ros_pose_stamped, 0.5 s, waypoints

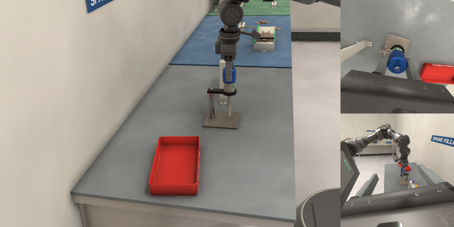R 395 -175 444, 21 97 -15, 96 -16 24, 110. L 540 192 176, 0 0 -100, 0 100 0, 44. Camera 437 1433 662, 22 -87 -45, -97 -22 -6
right_pose: {position: {x: 0.3954, y: -0.1753, z: 0.4437}, orientation: {x: -0.525, y: -0.547, z: -0.554, w: 0.344}}
right_gripper: {position: 0.1100}
left_pose: {position: {x: 0.5404, y: 0.1922, z: 0.1756}, orientation: {x: 0.000, y: 1.000, z: 0.001, w: 0.001}}
left_gripper: {position: 0.0435}

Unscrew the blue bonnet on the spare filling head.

right_pose: {position: {x: 0.3959, y: -0.1757, z: 0.4435}, orientation: {x: -0.525, y: -0.547, z: -0.554, w: 0.344}}
left_pose: {position: {x: 0.5409, y: 0.1915, z: 0.1753}, orientation: {x: 0.523, y: 0.853, z: 0.000, w: 0.001}}
left_gripper: {position: 0.0585}
